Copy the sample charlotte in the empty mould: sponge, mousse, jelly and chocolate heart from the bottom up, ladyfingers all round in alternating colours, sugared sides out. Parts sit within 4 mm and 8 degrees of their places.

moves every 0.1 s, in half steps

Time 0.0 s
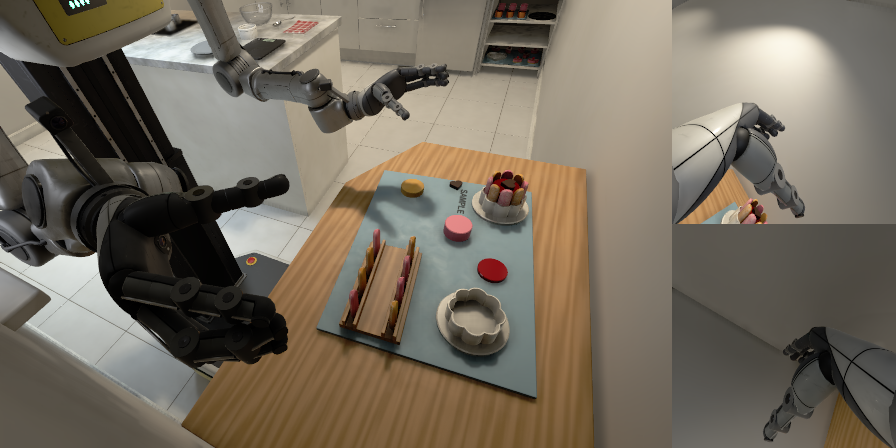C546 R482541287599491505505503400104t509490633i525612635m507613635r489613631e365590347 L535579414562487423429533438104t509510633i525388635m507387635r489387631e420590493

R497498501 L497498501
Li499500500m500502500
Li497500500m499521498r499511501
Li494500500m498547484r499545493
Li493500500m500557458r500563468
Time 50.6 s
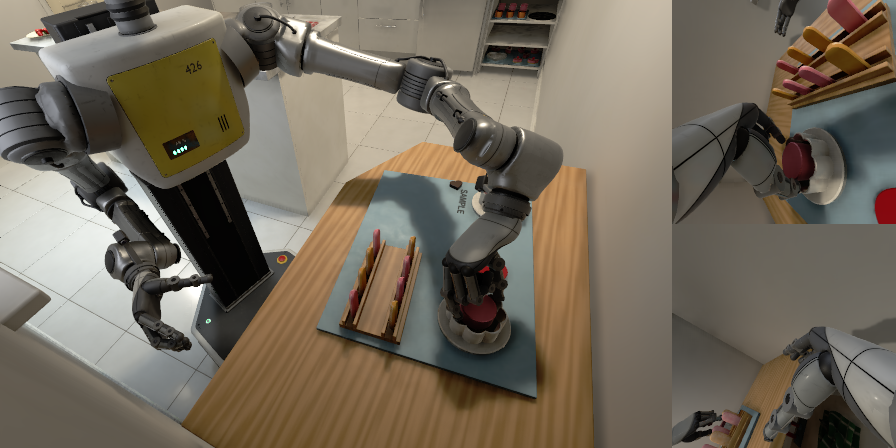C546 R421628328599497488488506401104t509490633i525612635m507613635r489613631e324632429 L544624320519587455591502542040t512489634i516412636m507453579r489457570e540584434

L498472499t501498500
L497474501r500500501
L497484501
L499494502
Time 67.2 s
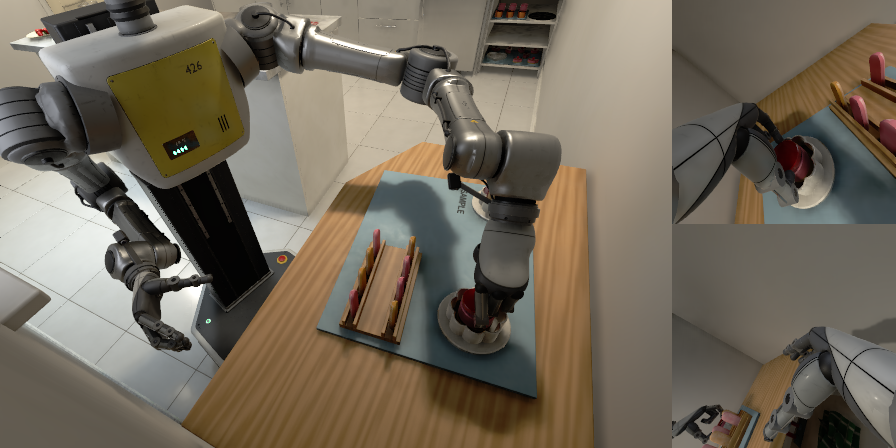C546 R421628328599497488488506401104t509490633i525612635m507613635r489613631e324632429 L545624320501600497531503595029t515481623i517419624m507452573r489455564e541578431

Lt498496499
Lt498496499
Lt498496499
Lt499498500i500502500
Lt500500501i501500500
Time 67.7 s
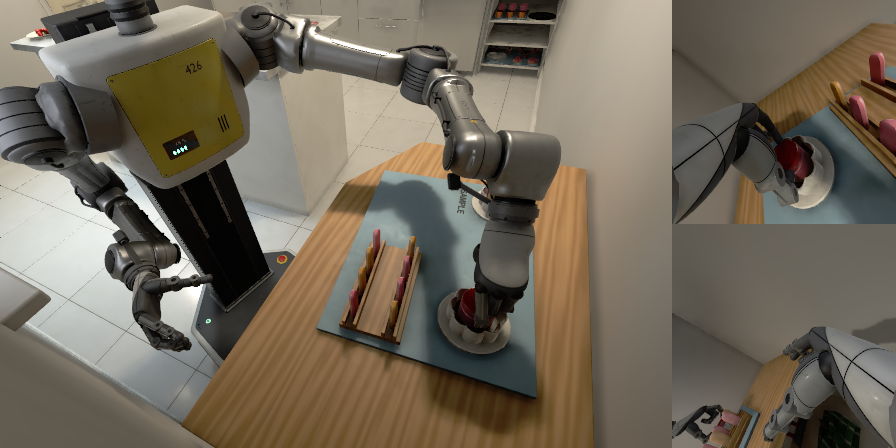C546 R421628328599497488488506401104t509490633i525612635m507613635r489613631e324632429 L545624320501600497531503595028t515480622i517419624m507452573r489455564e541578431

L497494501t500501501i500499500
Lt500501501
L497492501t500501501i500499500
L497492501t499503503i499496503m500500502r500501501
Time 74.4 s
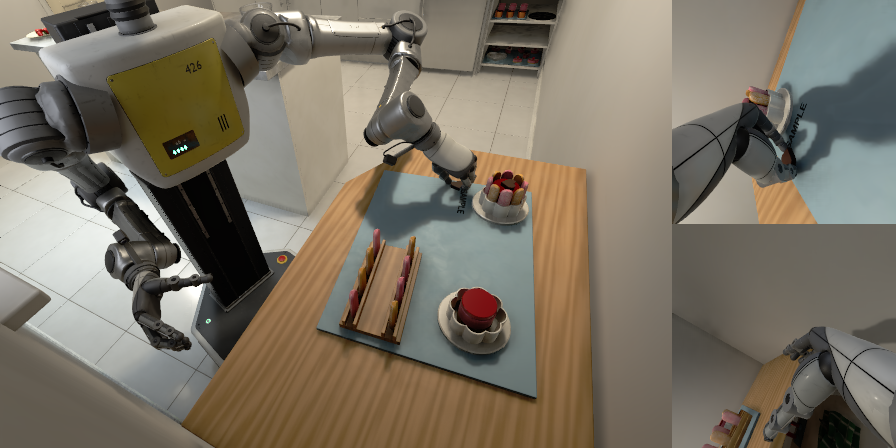C546 R421628328599497488488506401104t509490633i525612635m507613635r489613631e324632428 L560636408531588535424501565013t515470635i516429636m507453580r489456571e537579494

Lm500500499
Li501506498m500500497r500500497
Lm500500496
Lr500500497
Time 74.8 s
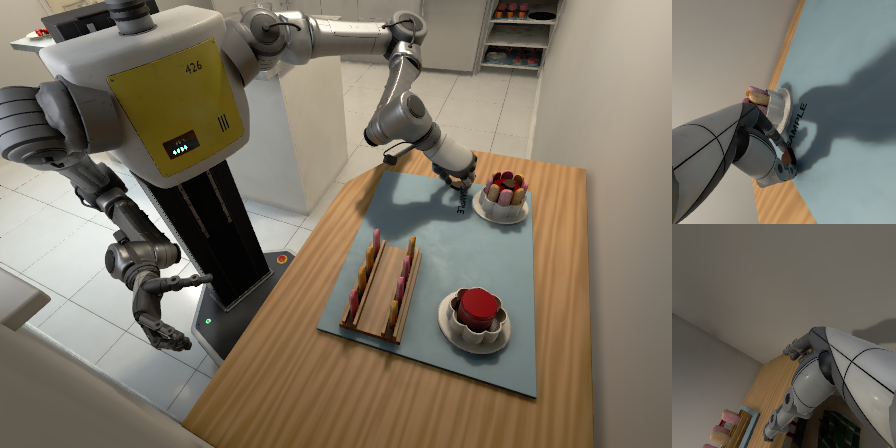C546 R421628328599497488488506401104t509490633i525612635m507613635r489613631e324632428 L560636408531588535424501565012t515469635i516430636m507453578r489456569e537579494

Lm500500497r500499497
hold
hold
L497480501
L497458501498504499500
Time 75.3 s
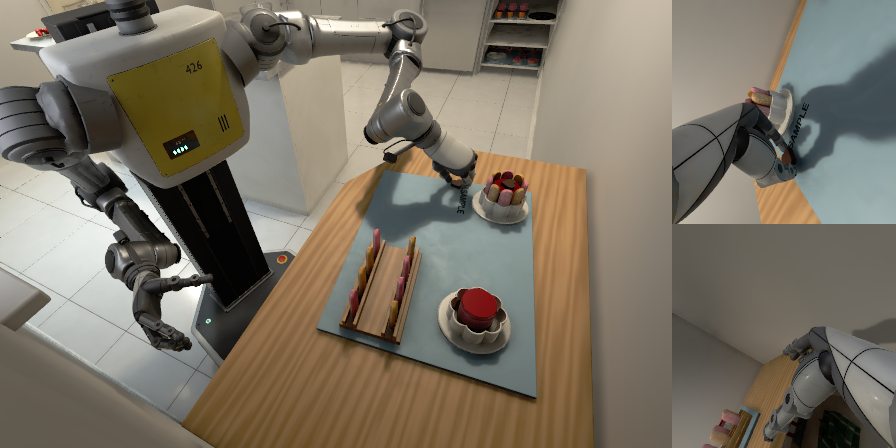C546 R421628328599497488488506401104t509490633i525612635m507613635r489613631e324632428 L560633408531588535425501566012t515469635i516430636m507453575r489455566e537578495

L497438497498518499500
L493428491500534500500
L491430479500546500500
L489444466500552500500e493442523
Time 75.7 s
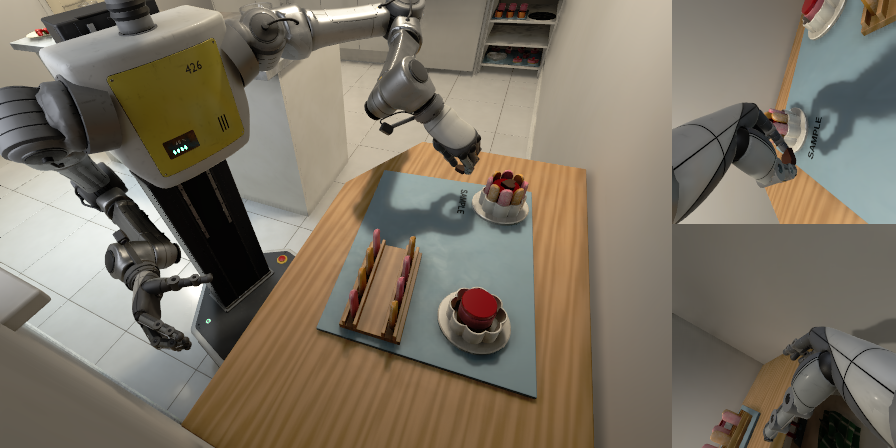C546 R421628328599496488488506401104t509490633i525612635m507613635r489613631e324632428 L559619405540588525445501584012t515469635i516430636m507453575r489455566e536567500

L488462446500554500500
L485478432500554500500
L483488421497556501500
L483494415497556501500
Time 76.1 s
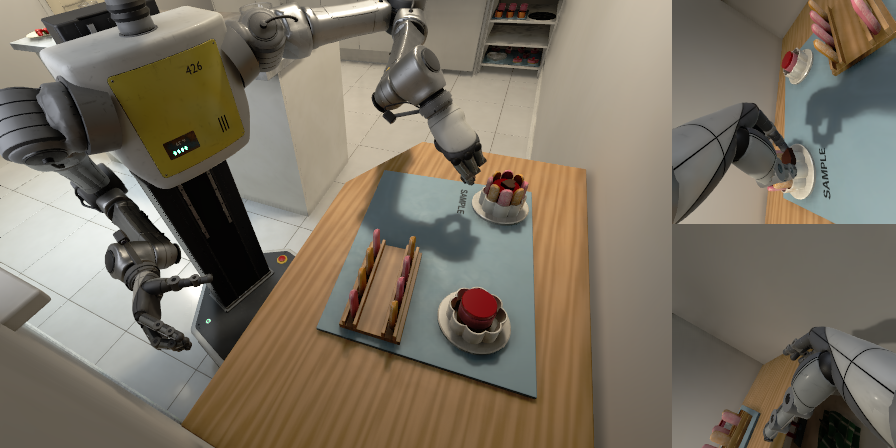C546 R421628328599497488488506401104t509490633i525612635m507613635r489613631e323633428 L557615389546588507483501599012t515469635i516430636m507453575r489455566e537563498

L482498412498556499500
L482498410498556499500
L482498410497554501500
L482498410497554501500
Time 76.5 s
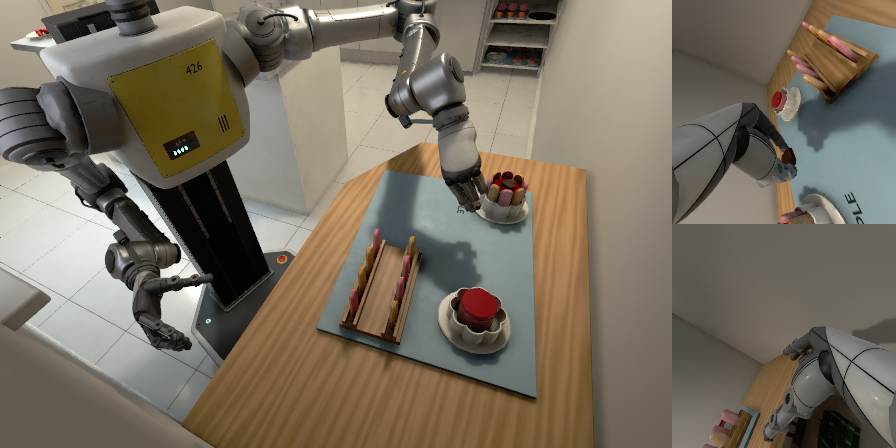C546 R421628328599497487488506401104t509490633i525612635m507613635r489613631e323632428 L554615369545588488524501597012t515469635i516430636m507453575r489455566e542564487

L482498412500556500500
L484496411500556500500
L484498411498554499500
L486498412498554499500
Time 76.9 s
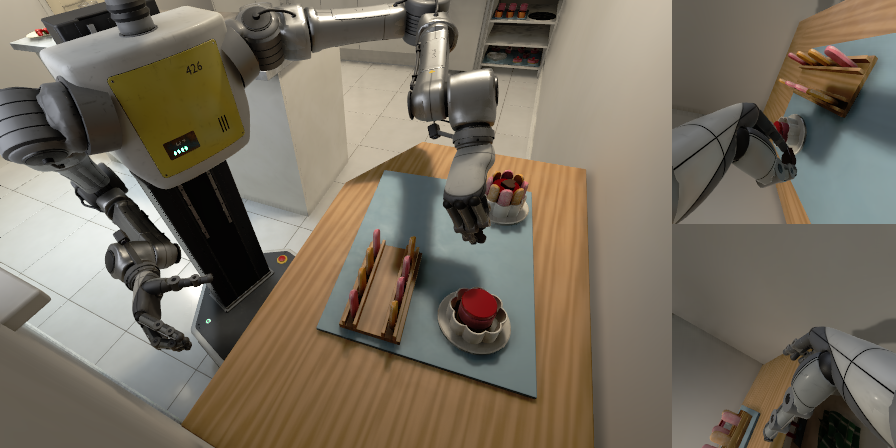C546 R421628328599497487488506401104t509490633i525612635m507613635r489613631e323632428 L551616349537588471561501579012t515469635i516430636m507453575r489455566e545561471

L486496412500554500500
L484494411500554500500
L484496413500552500500
L484498422500548500500
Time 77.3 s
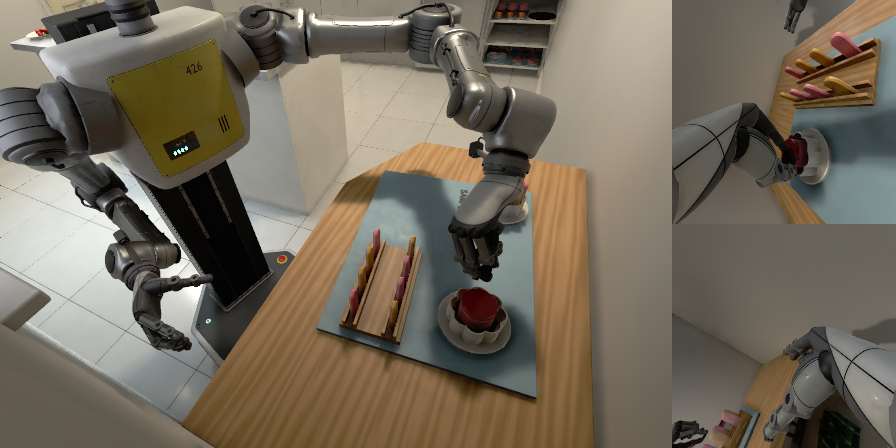C546 R421628328599497487488506401104t509490633i525612635m507613635r489613631e323632429 L549615331525588460584501554012t515469635i516430636m507453575r489455566e546563448

L486498439500532500500
L490496458498516499500
L493496478
hold
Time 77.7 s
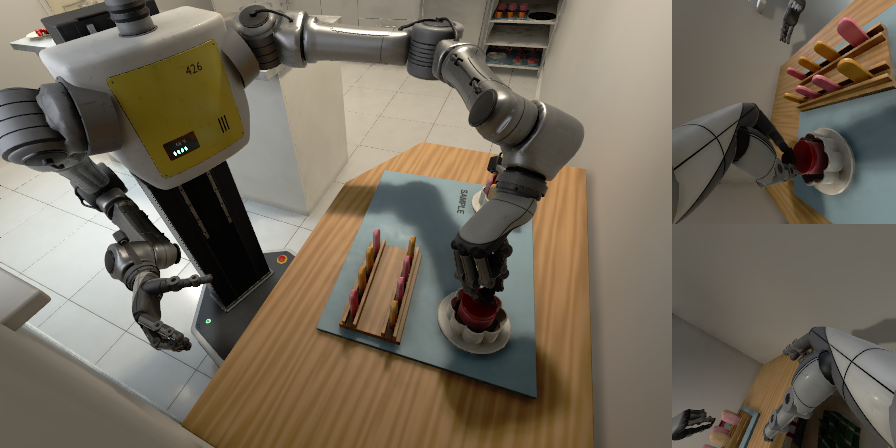C546 R421628328599497488488506401104t509490633i525612635m507613635r489613631e323632429 L546615321517588456592501539012t515469635i516430636m507453575r489455566e543566435

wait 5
L499498502
hold
hold
hold
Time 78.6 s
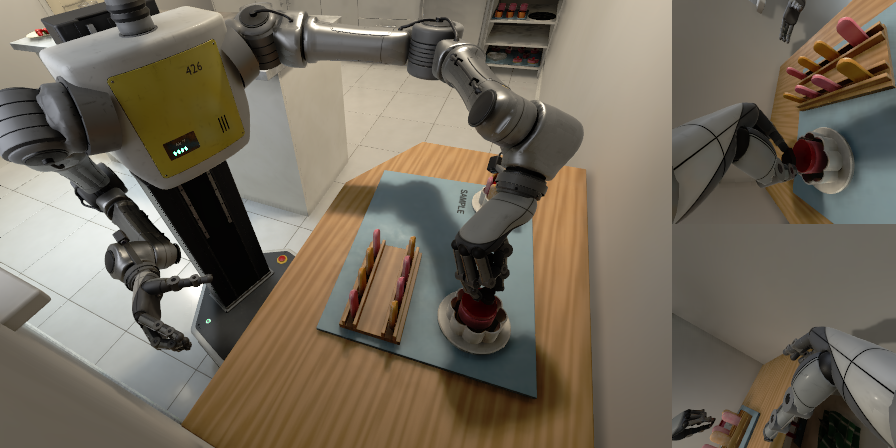C546 R421628328599497488488506401104t509490633i525612635m507613635r489613631e323632429 L547615321518588456592501540012t515469635i516430636m507453575r489455566e543566435

L497508503
L499520504503500499500e498502493
L499522502
L498514499
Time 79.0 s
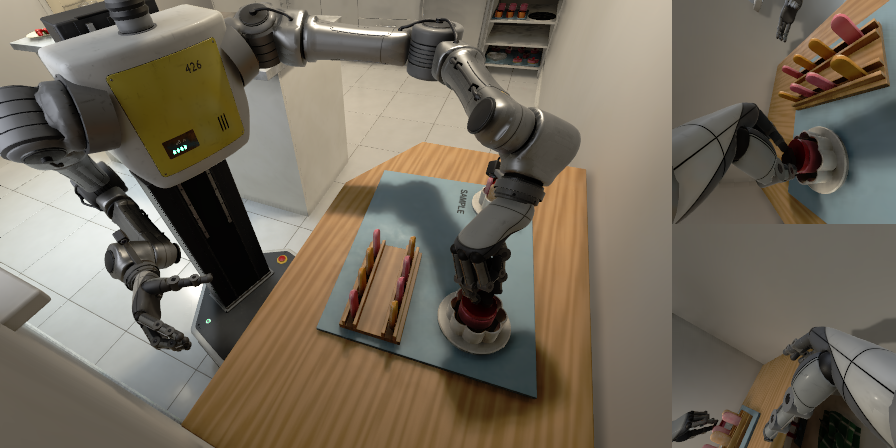C546 R421628328599496488488506401104t509490633i525612635m507613635r489613631e324631429 L547618322518588457592500539012t515469635i516430636m507453575r489455566e543567435

L497508501
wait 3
Lt500497499i500502499m500500499
Lt500499500i500501500m500499500
Lt500501500i500499500m500500501
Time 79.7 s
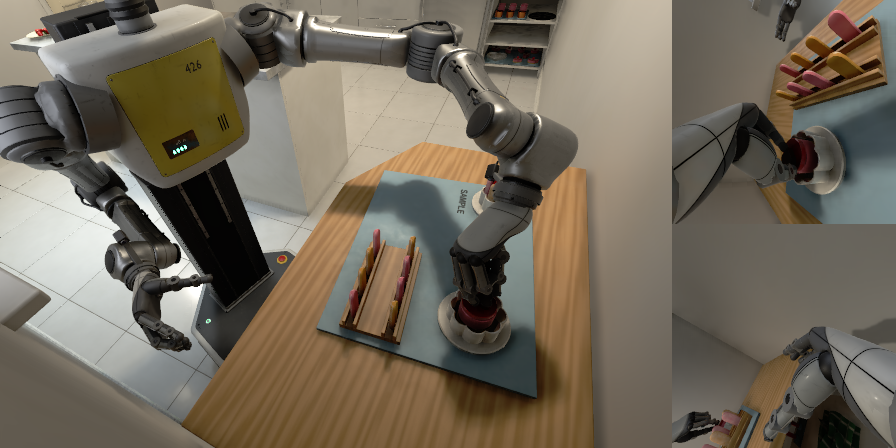C546 R421628328599497488488506401104t509490633i525612635m507613635r489613631e324631429 L547620322518588457592500540013t515470635i516429636m507452574r489455566e543567435

Lm500500501
Lt500501500i500499500
Lt500501500i500499500
Lt499505500i500495500
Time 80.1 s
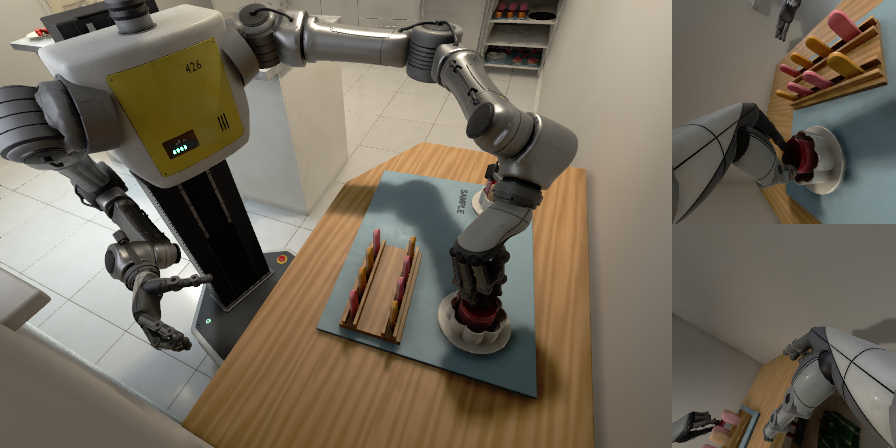C546 R421628328599497488488506401104t509490633i525612635m507613635r489613631e324631429 L547620322518588457592500540014t515471635i516428636m507452575r489455566e543567435

Lt500504500i500496500m500500502r500501503
Li500498500r500501504
Lt500500499m500500502r500501504
Lm499500502
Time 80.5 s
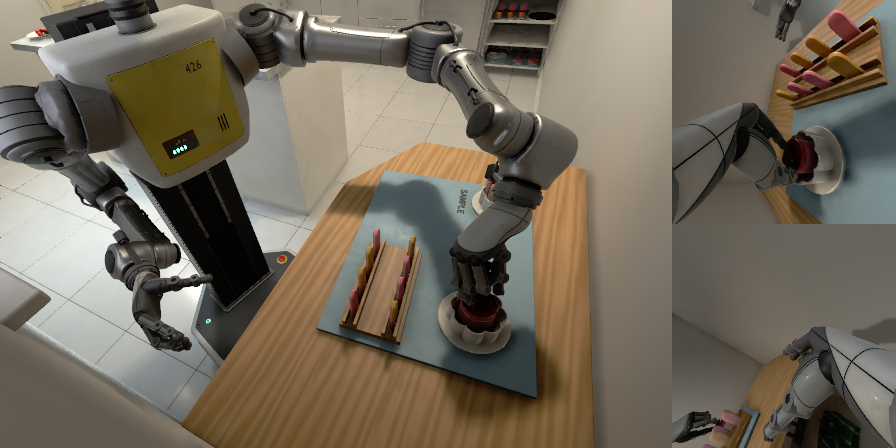C546 R421628328599497488488506401104t509490633i525612635m507613635r489613631e324631429 L547620322518588457592500540020t514474634i517424636m507453578r489457570e543567435

hold
Lm500500502r500500501
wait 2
L495480502500496500500t500499500m500500501
L490464505500488500500i499503500
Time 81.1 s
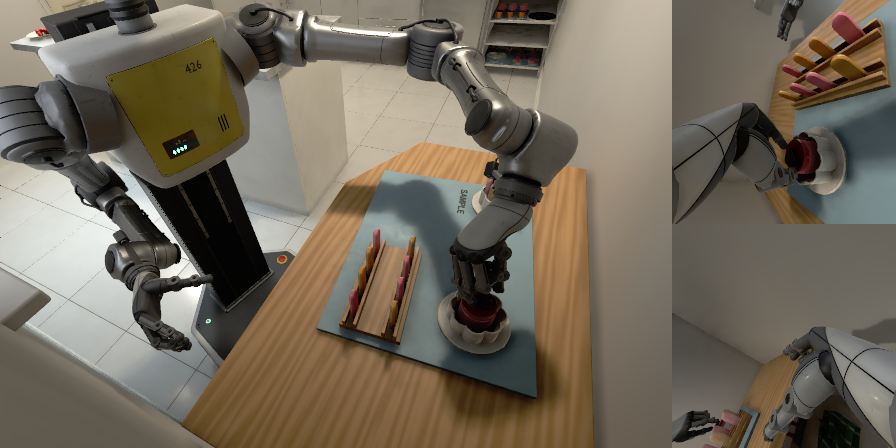C546 R421628328599497488488506401104t509490633i525612635m507613635r489613631e324631429 L546617322519588458591501542019t515474634i517425636m507453580r489457571e543567435

L485460507501472498500t501496500i500506499
L479466509501456498500t501496500i500506499
L474476514500448500500t501496500i500504500
L467482515498446499500t501497500
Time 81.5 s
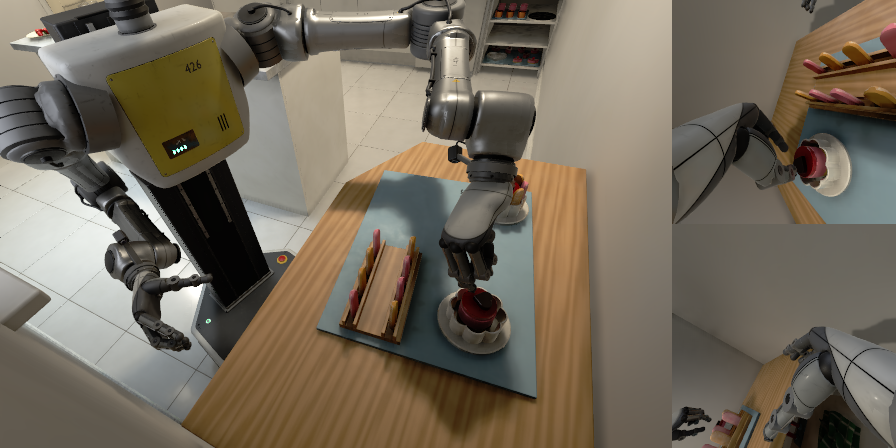C546 R421628328599496488488506401104t509490633i525612635m507613635r489613631e324631429 L543611325533589467572499569012t515470634i516431635m507453580r489457571e545558442

L460490517498446499500t500497499i500503499
L455494517497446501500t500501500i500501500
L454498519499444502500t500501500i500501500
L456498520500444500500t500495499i501505499m500500499r500500499
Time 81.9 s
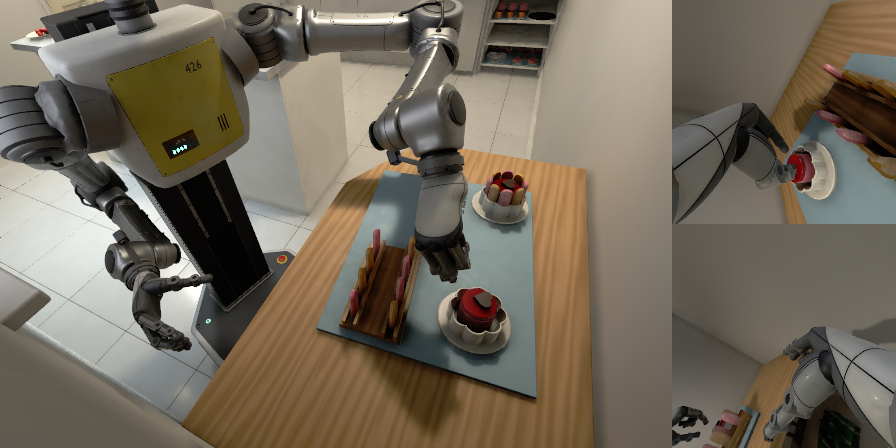C546 R421628328599497488488506401104t509490633i525612635m507613635r489613631e324632429 L534610329543589482539500592010t515469634i517432635m507453580r489457571e546561445

L457498518498444499500t501489498i502511497m500500496r500500497e494530470
L457498518498444499500t500500501i499498501m499500500r500500501
L458498521501444498500m500500502r500500501
L458498521501444498500m500500502
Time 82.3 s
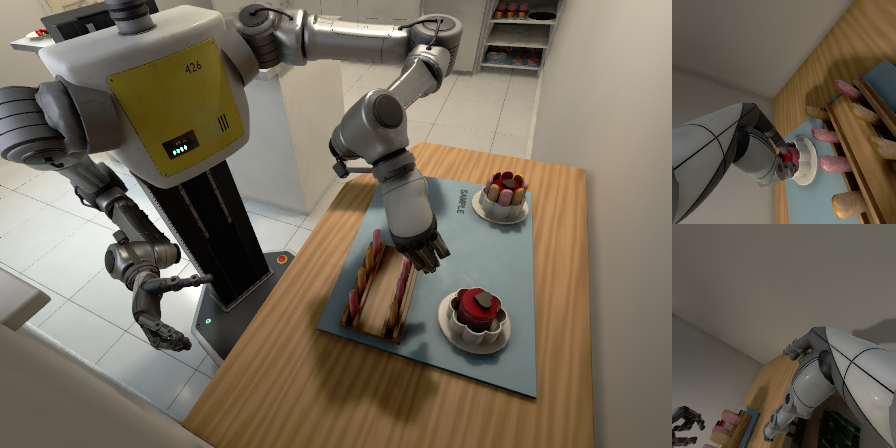C546 R421628328599497488488506401104t509490633i525612635m507613635r489613631e324632429 L525610334547588500498501600008t516467634i516433636m507453580r489457571e544567438

L459498519501444498500i500498500
L458498521503444499500
L458498521503444499500e474506426
L458500521503444499500e472490426
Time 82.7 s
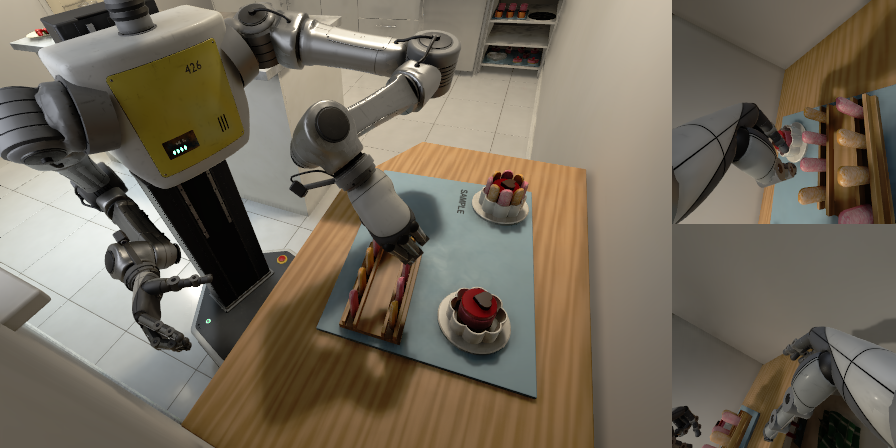C546 R421628328599497487488506401104t509490633i525612635m507613635r489613631e324632429 L516610339543589518458502591009t516468634i517432635m507453580r489457571e540570424

L460500521504444500500e470468425
L460498521504444501500e469458429
L461500519502444501500e470436433
L464502521503444499500e466408438
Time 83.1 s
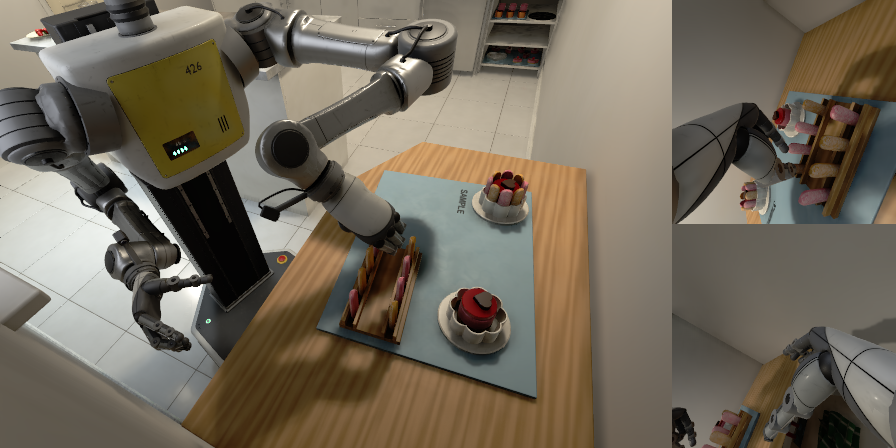C546 R421628328599497487488506401104t509490633i525612635m507613635r489613631e323632429 L508611343533589532429501570009t516468634i517432635m507453580r489457571e534561410

L471506519504444500500e462414443
L480512514504450501500e466438455
L486522510502464501500e472464466
L492526505502476501500e478476475
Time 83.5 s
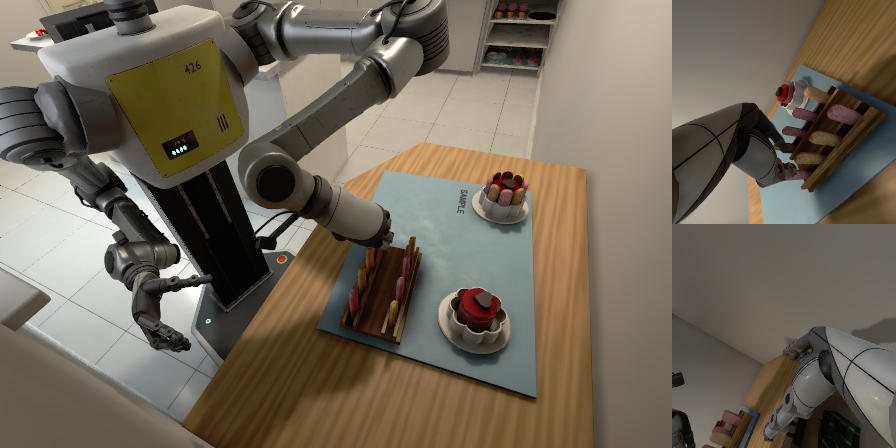C546 R421628328599496487488506401104t509490633i525612635m507613635r489613631e324632429 L503615347519588543408501539009t516468634i517432635m507453580r489457571e527547400

L496516505e488488487
L499504502500496500500e497496497
hold
hold
hold
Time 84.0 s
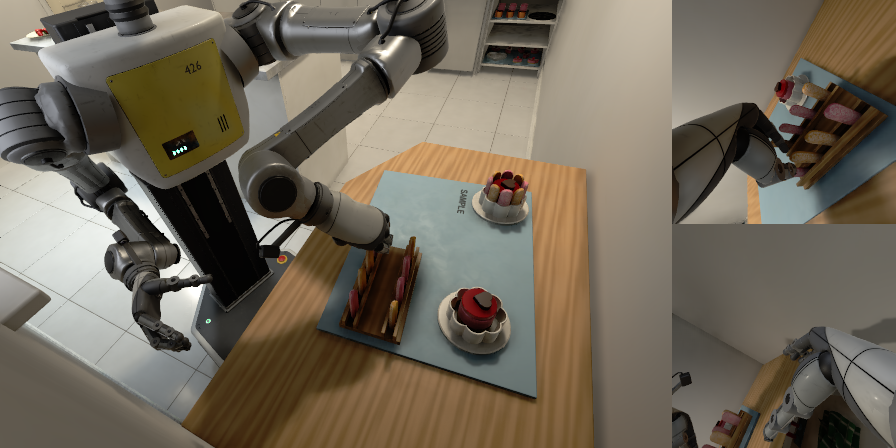C546 R421628328599496488488506401104t509490633i525612635m507613635r489613631e324632429 L503616347517588544407501536009t516468634i517432635m507453580r489457571e525545398

L497510501t500497500i500502500e499502497
L498520499499500502500t500494499i500504499m500500498r500500498e494496493
L500514500t501496500i500503500m500500501r500500501e497498497
Lt501495500i500504500m500500501r500500501
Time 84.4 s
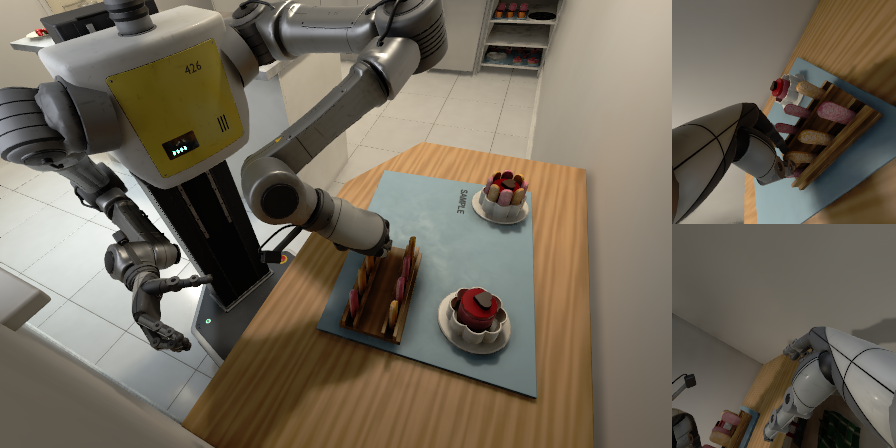C546 R421628328599496488488506401104t509490633i525612635m507613635r489613631e324632429 L503619346517588544407500536003t516463634i517435635m507453579r489457570e525545398

hold
Lt501496500i501505500
Lt500499500i500501500
Lt500496498i500504498m500500498r500500498
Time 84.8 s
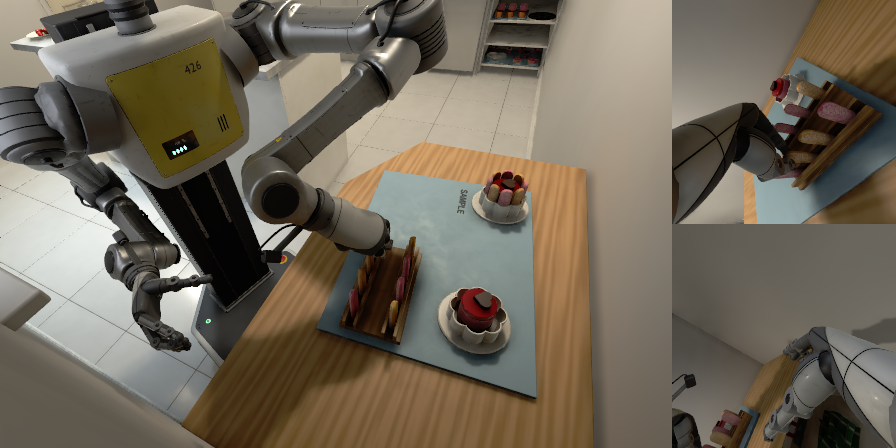C546 R421628328599496488488506401104t509490633i525612635m507613635r489613631e324632429 L503619346517588543407500536000t517461635i517438636m507453580r489457571e525545398

Lm500500496r500500497
Lt501494499i501505499r500500497
Lm500500497r500500497
Lm500500497r500499498
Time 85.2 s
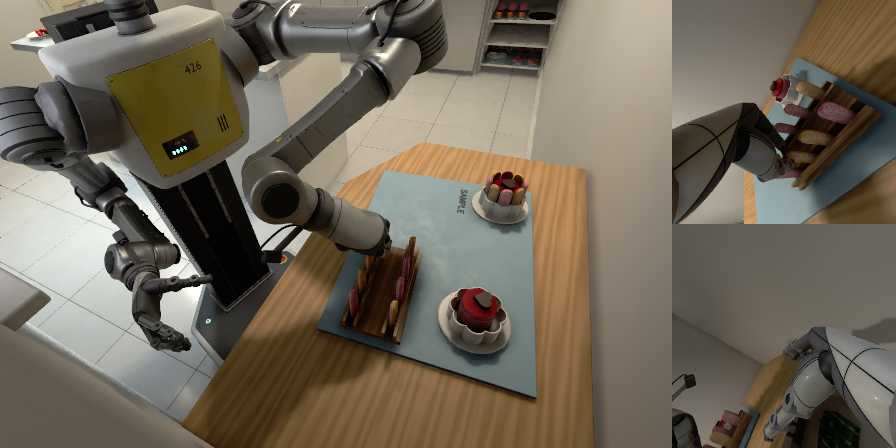C546 R421628328599496488488506401104t509490633i525612635m507613635r489613631e324632429 L503619346517588543407500536000t517460635i517438636m507453576r489457568e525545398

Lr500499498
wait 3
L499500502
hold
hold
L501482503e494470500
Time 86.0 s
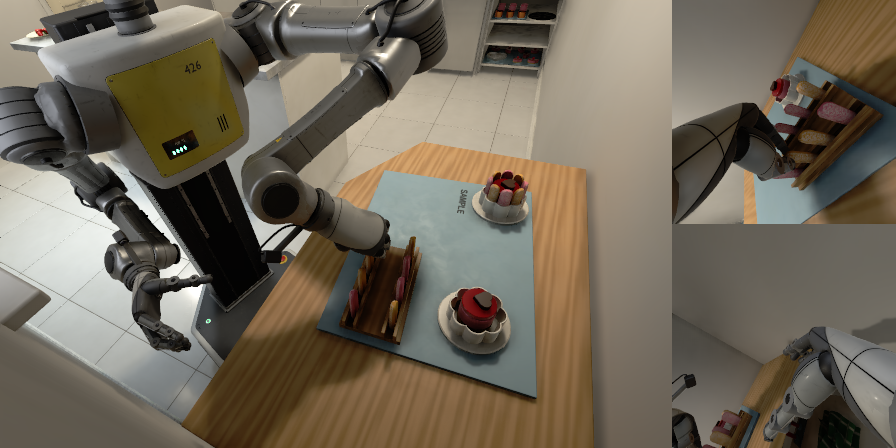C546 R421628328599496488488506401104t509490633i525612635m507613635r489613631e324632429 L503619346517588543407500536000t517460635i517438636m507453574r489456566e525545398

L501462503500502500500e489440502
L499440502500510500500e484412509
L502426501500518500500e480396518
L515426495500526500500e488406532
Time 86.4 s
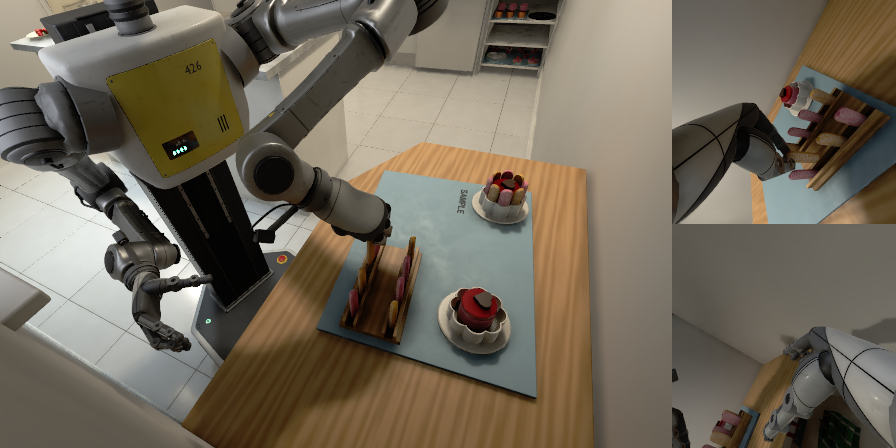C546 R421628328599496488488506401104t509490633i525612635m507613635r489613631e324632429 L503610346519588543409500541000t517460635i517438636m507453574r489456566e522527400

L530438488500532500500e504438542
L553456479500534500500
L570474473500536500500
L581488466500534500500
